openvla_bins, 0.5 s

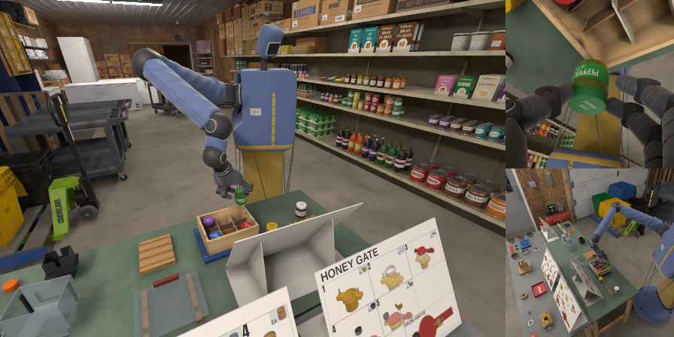R -61 102 962, 24 54 81, -96 2 28, 42, tips 0 -30 176, 15 39 178, -15 29 179. Base. Camera 1485, -2 -90 -44

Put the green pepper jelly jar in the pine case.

117 177 142 128 120 124 46 128 128 128 128 128 128 128 128 128 128 128 128
